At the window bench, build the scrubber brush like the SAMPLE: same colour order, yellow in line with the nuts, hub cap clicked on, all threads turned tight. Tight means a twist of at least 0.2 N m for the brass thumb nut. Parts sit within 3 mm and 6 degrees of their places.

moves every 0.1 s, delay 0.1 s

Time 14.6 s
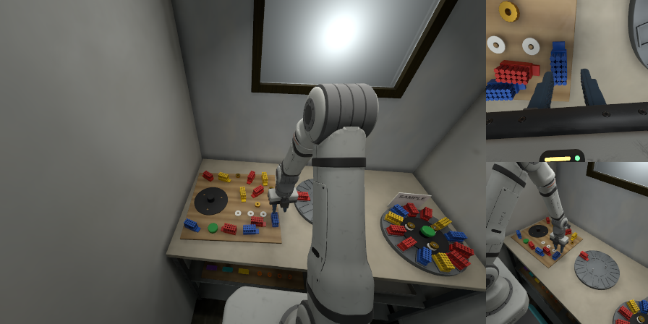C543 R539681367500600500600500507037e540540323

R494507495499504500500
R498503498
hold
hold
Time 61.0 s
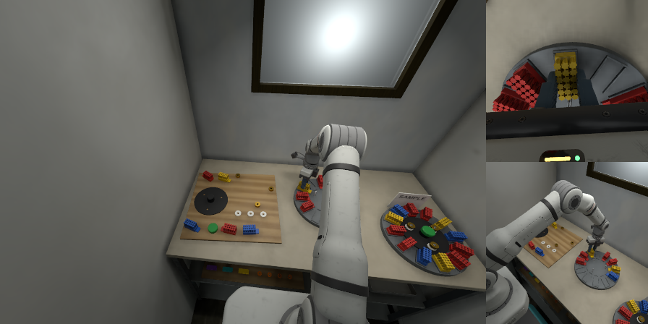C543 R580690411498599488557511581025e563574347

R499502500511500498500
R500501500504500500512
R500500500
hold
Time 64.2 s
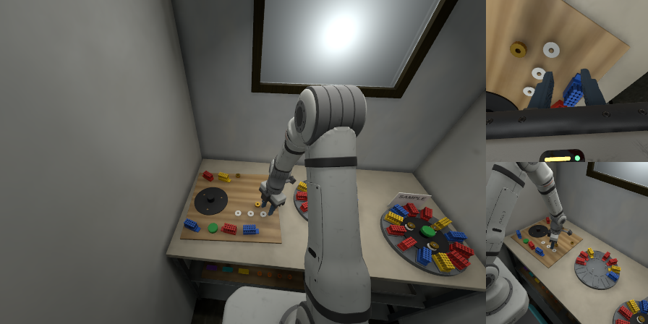C543 R524679366486599492549500413037e537541325

R464505473499530503500
R467506475499526502500
R476508480500518501500
R484509487500510501500
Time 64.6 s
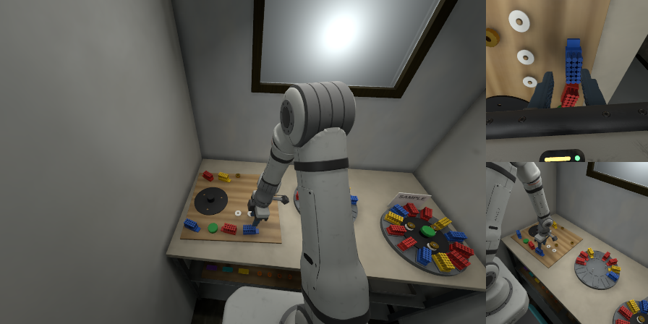C543 R510681355480598498509500400037e529538320

R493506494500504501500
hold
hold
R499508500
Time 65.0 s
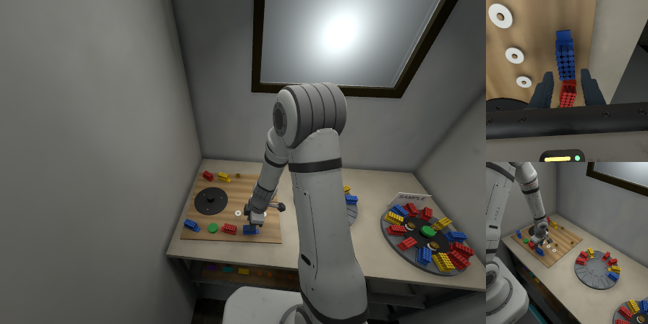C543 R507683353480598499503500400037e526539320

R498516501
R499520501
R500518500
R500513500
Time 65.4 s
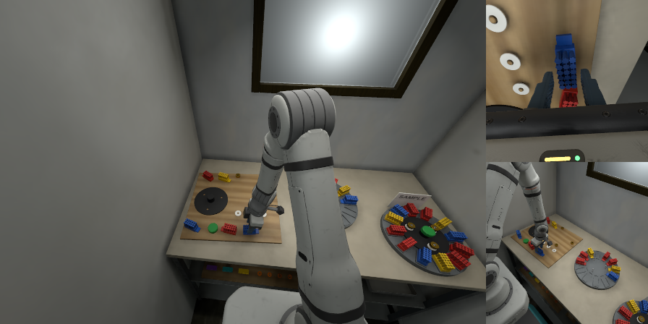C543 R507690353479598499504500400037e525543325

R500508500500500500482
R500505500
hold
hold
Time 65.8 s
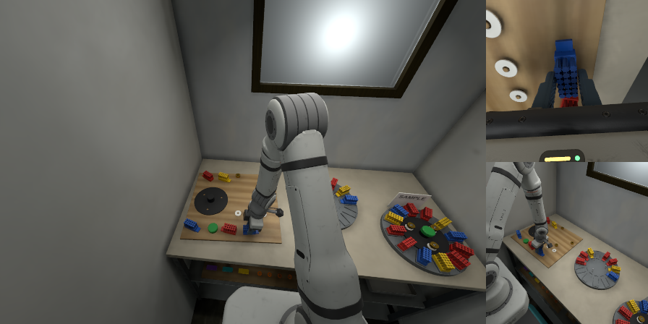C543 R507693353479598499504500400026e524546328

hold
hold
R500500500500500500492
hold
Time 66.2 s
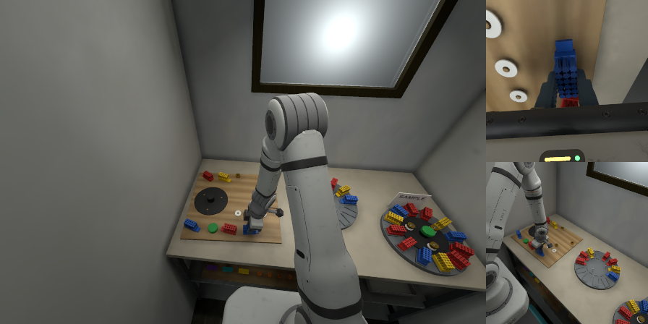C543 R507693353479598499504500400025e524547328

hold
R500492500
R501484500
R509478501500498500500
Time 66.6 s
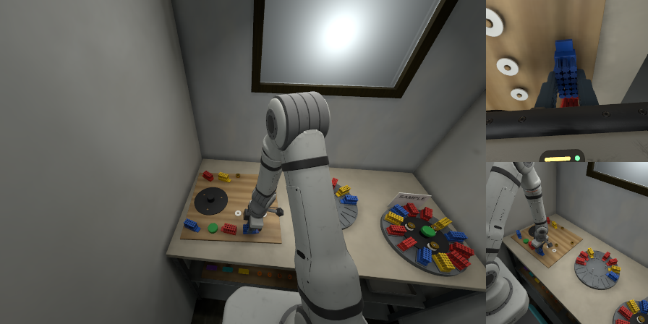C543 R507691353479598499504500400025e525546327

R520476504499496500500
R535477508498492500500
R548480510498487499500
R556483511498482498500
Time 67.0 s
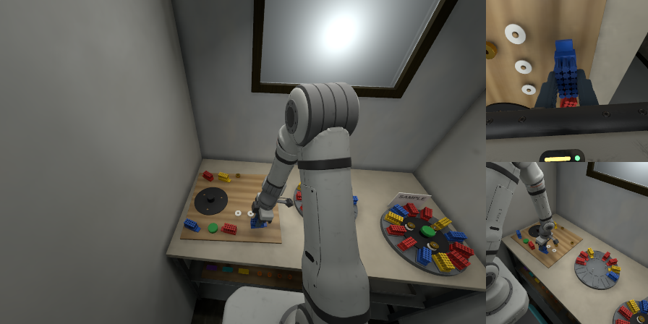C543 R518681355480598496512499401025e532539322

R559486512498479497500
R561490512498477497500
R562493512498476497500
R562495512498476497500
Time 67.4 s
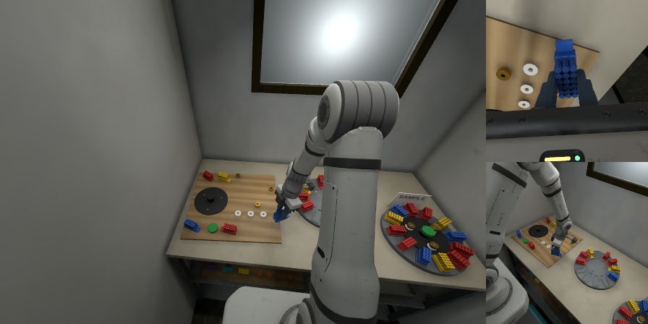C543 R543676360485598488542495409025e545538321

R562496513498476496500
R562498513498477496500
R561500513499478496500
R555503512499482497500
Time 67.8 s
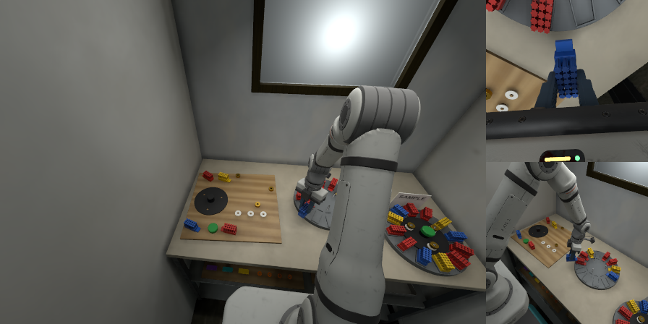C543 R570674366495598482569490429025e557541323

R546505511499487498500
R532508508500492499500
R519509505500495499500
R509506503
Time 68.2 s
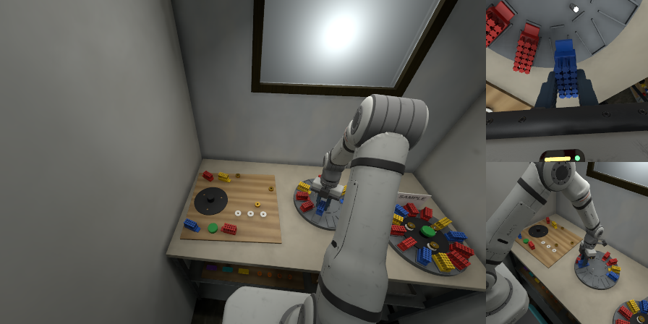C543 R587677369501598480580488441025e566546326

hold
hold
hold
hold
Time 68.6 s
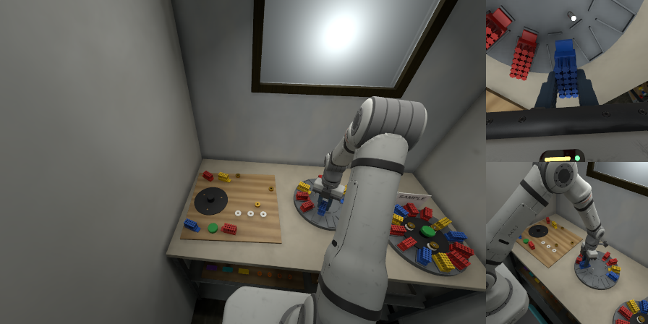C543 R589678370502598480581487443025e567548327

R499509500
R499518499
R498523499
R496522499
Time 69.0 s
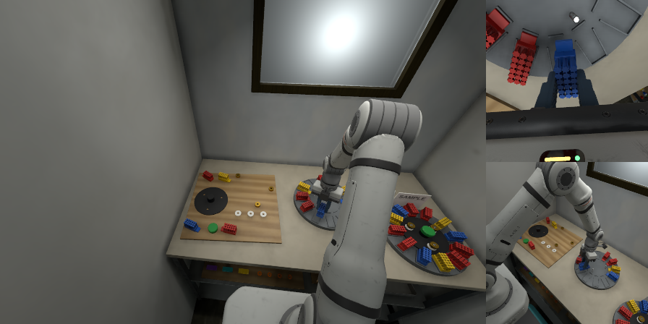C543 R588683370501598480581487442025e567550329

R492517499
R489511498501500501500
R494507498502500507500
R501505498503500512500
